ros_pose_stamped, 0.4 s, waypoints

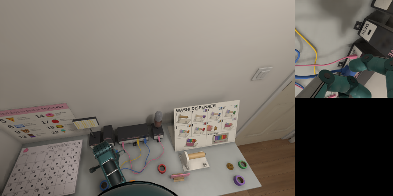R 443 107 101, 54 -14 -83, 81 -19 56, 25, tips 0 30 106, 15 9 137, -14 8 135. Base. Camera 108 -15 913, 67 -12 -74, -18 -98 0
pose: {position: {x: 0.4427, y: 0.1065, z: 0.1014}, orientation: {x: 0.751, y: 0.591, z: 0.178, w: 0.233}}
gripper: {position: 0.0255}
thumb: {thumb_x: 0.0000, thumb_y: 0.0295, thumb_z: 0.1064}
index: {index_x: 0.0154, index_y: 0.0089, index_z: 0.1369}
middle: {middle_x: -0.0137, middle_y: 0.0079, middle_z: 0.1349}
base: {forward: 0.0000, left: 0.0000, turn_left: 0.000}

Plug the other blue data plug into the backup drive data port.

pose: {position: {x: 0.4845, y: 0.1452, z: 0.0900}, orientation: {x: 0.687, y: 0.672, z: 0.192, w: 0.200}}
gripper: {position: 0.0108}
index: {index_x: -0.0003, index_y: 0.0001, index_z: 0.1243}
middle: {middle_x: -0.0016, middle_y: 0.0011, middle_z: 0.1259}
